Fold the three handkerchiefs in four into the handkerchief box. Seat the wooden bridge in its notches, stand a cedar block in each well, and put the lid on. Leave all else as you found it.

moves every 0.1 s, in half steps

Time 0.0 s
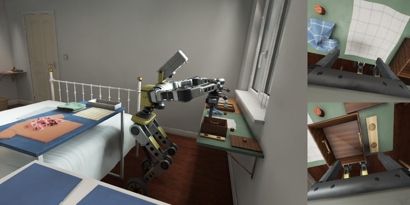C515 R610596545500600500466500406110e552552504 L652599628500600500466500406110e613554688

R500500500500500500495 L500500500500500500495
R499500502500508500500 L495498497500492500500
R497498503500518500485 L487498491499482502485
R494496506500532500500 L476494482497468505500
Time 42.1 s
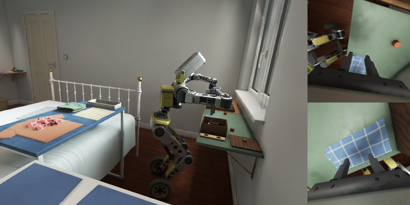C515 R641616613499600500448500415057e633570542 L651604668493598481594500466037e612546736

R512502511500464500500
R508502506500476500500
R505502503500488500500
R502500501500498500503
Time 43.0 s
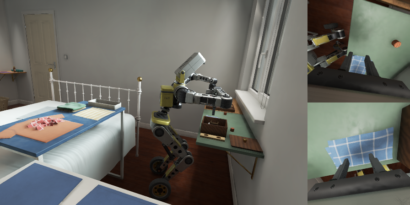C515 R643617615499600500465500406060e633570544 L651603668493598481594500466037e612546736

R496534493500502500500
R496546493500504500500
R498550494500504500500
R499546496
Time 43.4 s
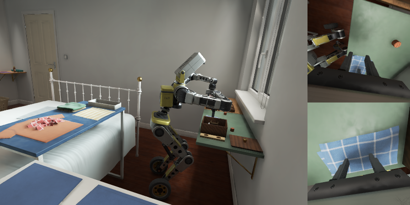C515 R642627613499600500463499407060e632575542 L651603668493598481594500466037e612546736

R500536500
R500522500
R500510500
R500506500
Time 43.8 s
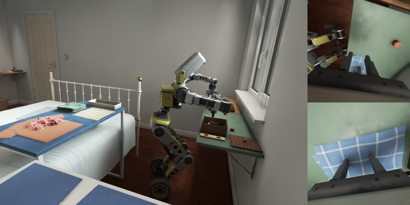C515 R642631613499600500463500407060e632578542 L651603668493598481594500466037e612546736

R500504500500500500490
R500504500
R500506500500500500490 L500500500
R498508499500500500490
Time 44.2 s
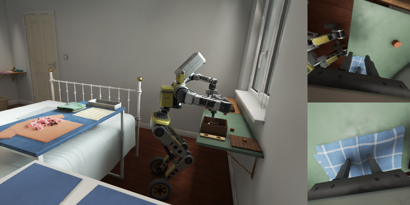C515 R642631613500600500463500407040e632578542 L651603668493598481594500466037e612546736

R498508499500502500490
R498510499498500501490
R498510501498500501490
R500510500501500502490
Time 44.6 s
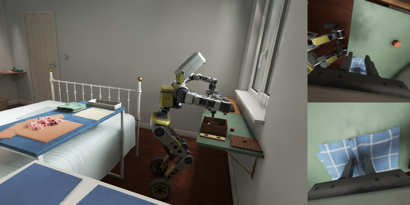C515 R642631614500600500463500407021e632578542 L651603668493598481594500466037e612546736

R499508498501500502490
R499508498500500500490
R499506498498500501490
R499504498499500502494
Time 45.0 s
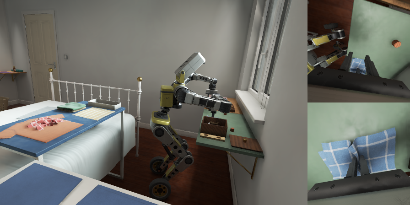C515 R642631613500600500463500407010e632578542 L651603668493598481594500466037e612546736

R500504500501500502495
R500502500
hold
R498500501
hold
R500498500
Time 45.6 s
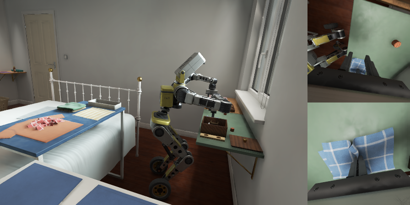C515 R642631613499600500463500407003e632578542 L651603668493598481594500466037e612546736

hold
hold
hold
R500480500
R500458500
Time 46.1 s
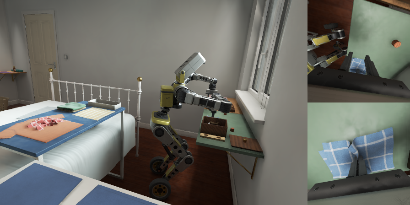C515 R642630613499600500463500407003e632577542 L651603668493598481594500466037e612546736

R499432498
R498412494498504501500
R495402483497522503500
R491400471496542507500e489424485
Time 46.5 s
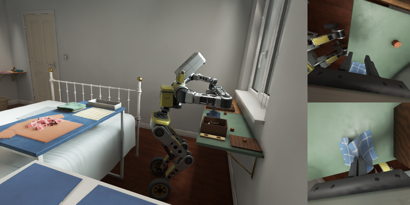C515 R642611612499600499457499410003e632568541 L651603668493598481594500466037e612546736

R491400463495552512500e478406475
R487402458495556512500e470414471
R476420451495558512500e466444464
R466440444493558512500e459456454
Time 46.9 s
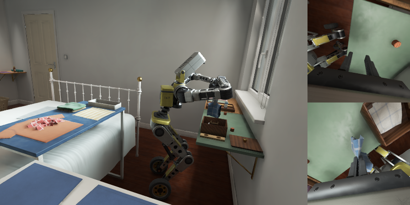C515 R638590602490599499424491436003e626550535 L651603668493598481594500466037e612545736

R455466434493558512500e446466441
R447486429495558510500e439484431
R441496424495556512500e433504426
R439498423493556512500
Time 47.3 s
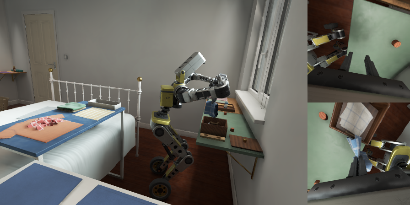C515 R628586589482598501406483470003e613547520 L651603668493598481594500466037e612545736

R439500423493558512500
R440500426493558512500
R445498431495552510500
R452498439495544510500
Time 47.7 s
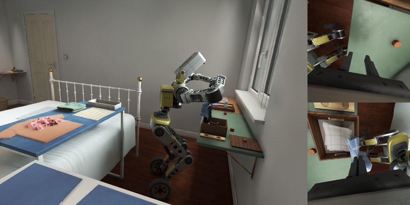C515 R613585571475596508405474517003e594553506 L651603667493598481594500466037e612545736

R465500454496534507500
R476500470497522505500
R487500485499510502500
hold
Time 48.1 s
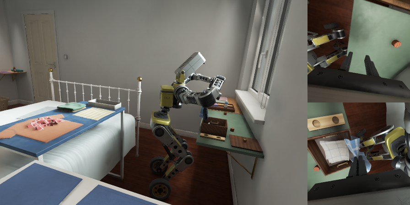C515 R607585564473596511411470535003e585557501 L651603668493598481594500466037e612545736

R502500499498500501500
hold
hold
hold
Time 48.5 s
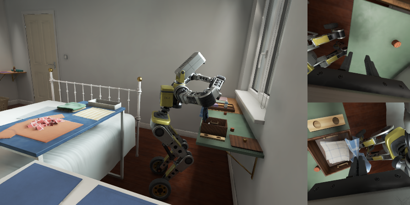C515 R608585564472596510411470535003e585557501 L651603668493598481594500466037e612545736

hold
hold
R501520498 L503484491500494500500
R505544494 L508468479500486500500
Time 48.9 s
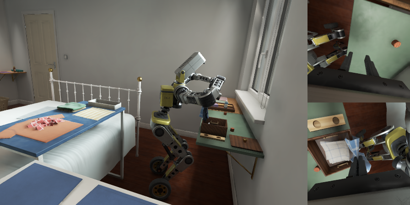C515 R608587564472596510411470535003e585558501 L652602667494598481595500468037e612545735

R513566488499500498500 L515450466500478500500
R524580484498500494500 L519436459500472500500e514458462
R548580479496500487500 L519430454500470500500e510452459
R568574475491500478500 L518434457500470500500
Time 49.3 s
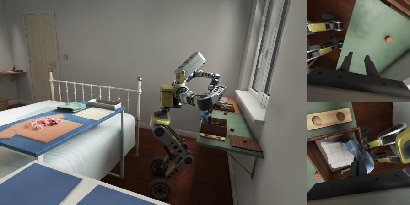C515 R614603560477597509410475535003e582563500 L655589658497598480599500487037e615537728

R575570477490500474500 L515450468500478500500
R573566480490500474500 L509468481500486500500
R559560482493500477500 L505484490500492500500
R544552486495500483507e505504503
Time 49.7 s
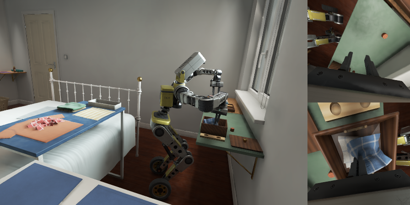C515 R628618555494600502407494536003e584566500 L657581653500598480600500500037e616532723

R529542491496500489500e505498503
R520526496498500492504e504502501
R523486493
R528444489
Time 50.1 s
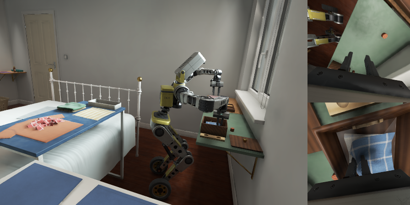C515 R634622553499600500407500536014e585565501 L657581653500598480600500500037e616532723

R515422495
R500420506500500500504
R507436531500494500500
R523454556500488500505
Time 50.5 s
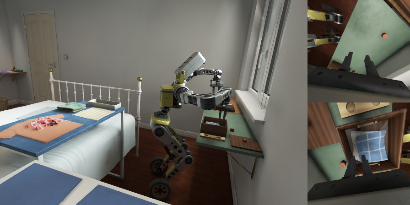C515 R637606556500600500406500535018e589561502 L657581653500598480600500500037e616532723

R533458574500484500500e576458542
R538454584500482500505
R540452588500480500500
R540452588500480500505
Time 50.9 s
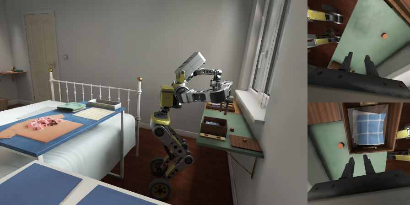C515 R645596573500600500402500521028e607552513 L657581653500598480600500500037e616532723

R540452588500480500500
R539452586502480499504
R534456577502482499500e547468571
R531462566500486500500e535470565
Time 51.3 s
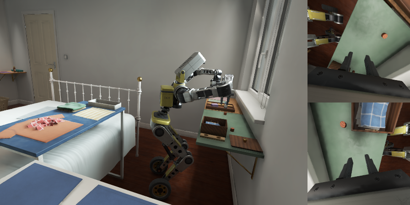C515 R653587590500600500400500508037e620545529 L658581653500598480600500500037e616532723

R524474549500488500500
R516484533
R507492515502496499500
hold
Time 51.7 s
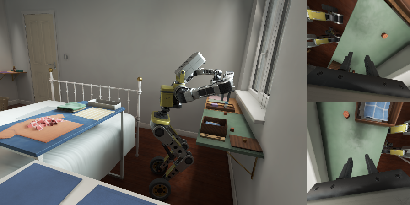C515 R657581600499600500400499501037e624542538 L657581653500598480600500500037e616532723

R500500500
hold
hold
B500500498
B499500492
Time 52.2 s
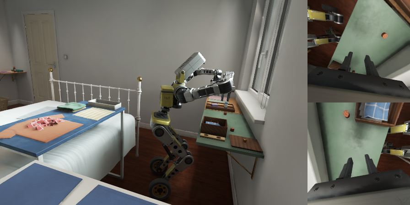C515 R657581599499600500400499501037e624542537 L658581653500598480600500499037e616532723

B497500484
B495500475
R499500498 L499500498 B494500467
B493500460
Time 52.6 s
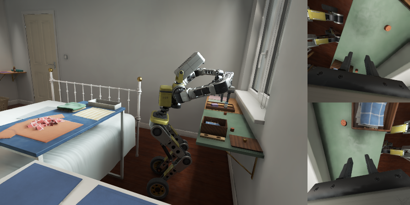C515 R652581590499600500400499509037e616542532 L657581644498598480600500491037e621532718

B492500452
L499500498 B490501445
R499500498 B489501439
B489501434
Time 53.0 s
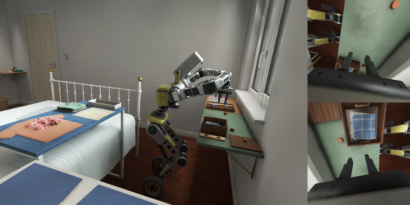C515 R639581574500600500404499527037e595542523 L654581625495598481596500473037e631532706

R499500498500502500500 B488501430
B487501426
B486501423
B486501420
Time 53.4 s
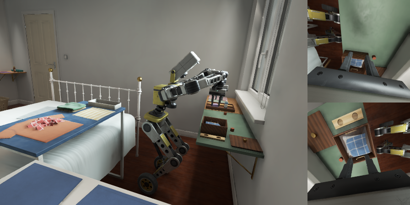C515 R619581556500600501413499549037e564542517 L645581603490598483588500452037e641532687

B486501419
B486501419
B486501420
B487501421
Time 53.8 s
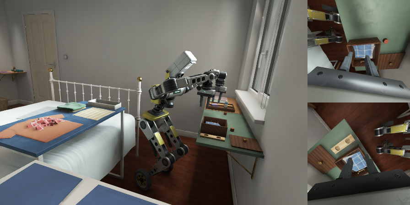C515 R596581544500600501425499567037e530542518 L632581584487598485575500434037e647532664

B487501424
B487501427
B488501431
B489501436
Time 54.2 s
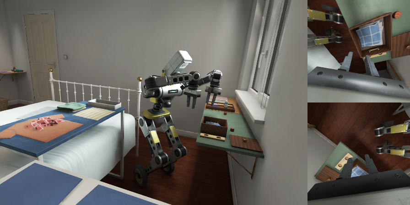C515 R567581536500600501444500583037e501542527 L612581566483598489556500417037e647532642

B490500442
B491500448
B492500455
R502500501 B493500462
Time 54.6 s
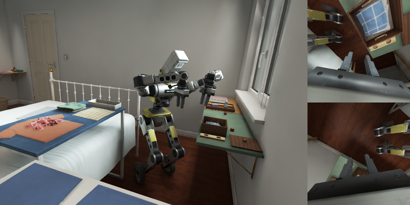C515 R549581535500600501458500591037e481542537 L598581558482598492543500410037e644532627

B495500470
B496500478
R502500499 L502500501 B498500486
hold
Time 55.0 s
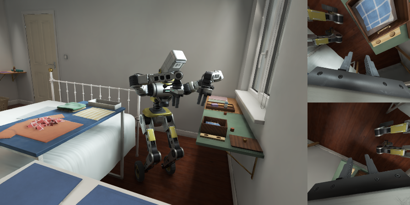C515 R543581536500600501463500593037e473542542 L592581556482598493537500407037e641532620

R502500499 B503500496
B508500492
R499500498500498500500 B514500485
B520500478
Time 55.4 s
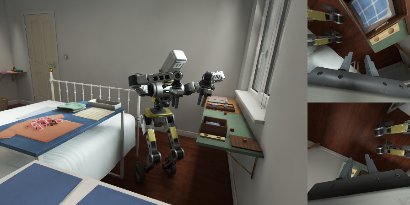C515 R541581532500600500465500594037e472542541 L591581551481598493535500406037e642532615

B526500471
B532499465
B537498460
B542498455
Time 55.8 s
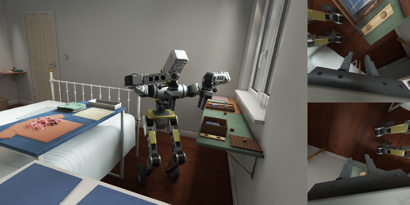C515 R533581517500600500476500597037e466542535 L585581529481598495524500403037e643532590

R498500501 L498500499 B547498450
B551498445
R498502499500502500500 B554497440
B558496436
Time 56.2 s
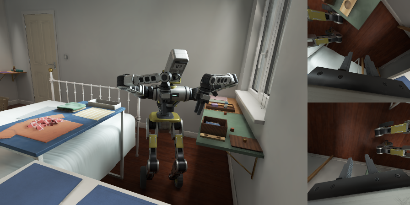C515 R517581496500600500495500600037e455542526 L571581499480598499506500400037e639532550

B562496433
B565496429
R500500500 B567496427
B569495425
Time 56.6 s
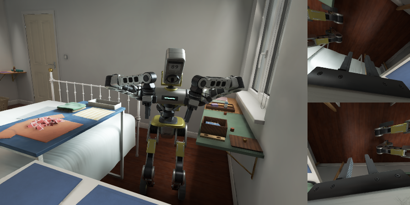C515 R496581477500600500514500599037e439542517 L549581470480598503487500401037e624532502

B571495423
B572495422
B572494421
B572494421
